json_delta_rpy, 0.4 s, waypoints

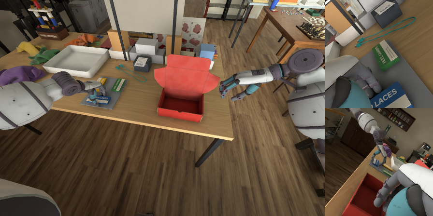R 654 -212 190, 0 27 -96, 1 96 27, 34, tips 21 31 153, 30 85 155, 6 85 154. L 638 511 28, 0 5 -100, -100 -5 0, 68, tips 21 -14 153, 30 -102 154, 6 -102 155. Base. Camera 191 15 629, 60 12 -79, 20 -98 0

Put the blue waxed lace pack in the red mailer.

{"right": {"position": {"x": 0.0, "y": -0.1, "z": -0.3}, "thumb": {"thumb_x": 0.1, "thumb_y": -0.2, "thumb_z": 0.0}, "index": {"index_x": 0.0, "index_y": 0.2, "index_z": 0.0}, "middle": {"middle_x": 0.0, "middle_y": 0.1, "middle_z": 0.0}}, "left": {"position": {"x": -0.9, "y": 0.4, "z": -3.5}, "rotation": {"roll": 0.1, "pitch": 0.3, "yaw": 0.0}, "grip": 0.49, "thumb": {"thumb_x": 1.0, "thumb_y": -7.0, "thumb_z": 0.0}, "index": {"index_x": 0.0, "index_y": 5.2, "index_z": 0.0}, "middle": {"middle_x": 0.0, "middle_y": 5.5, "middle_z": 0.0}}}
